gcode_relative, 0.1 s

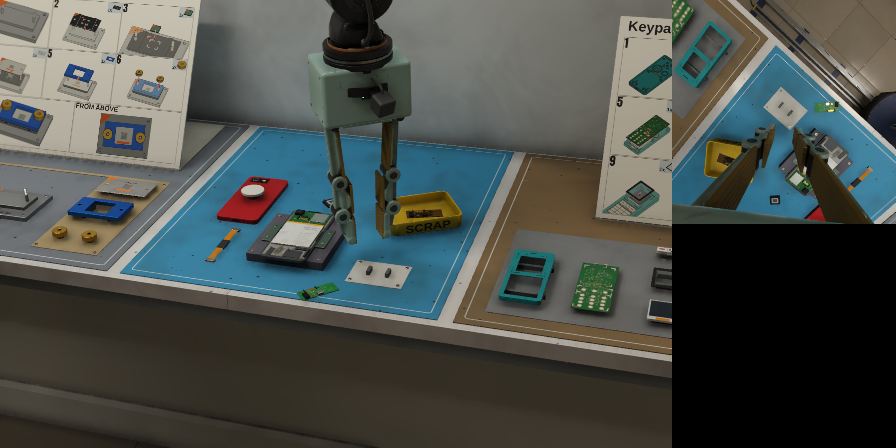R 716 458 62, 1 1 -100, -83 -56 -2, 36. Camera 1147 -842 796, -30 83 -47, 95 32 -4

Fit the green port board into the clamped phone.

G91 G1 X-7.4 Y-23.1 Z0.1 A0.1 B0.0 C2.1 S36.0
